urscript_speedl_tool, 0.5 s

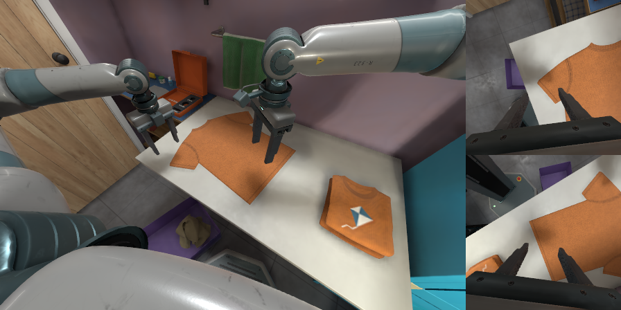R 91 360 324, 0 100 0, -34 0 94, 78. L -260 442 419, 0 100 0, 67 0 74, 78. Base. Head 18 50. Camera 569, 0 77 64, 100 0 0

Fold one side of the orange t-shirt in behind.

speedl(in_tool([0.025, -0.031, 0.079, 0.00, 0.01, 0.66]), a=5) # right
rq_move(135) # right
speedl(in_tool([0.000, -0.002, 0.029, -0.01, 0.00, 0.00]), a=5) # left
rq_move(137) # left
set_base([0.000, 0.000, 0.000])
set_head([0.00, 0.00])
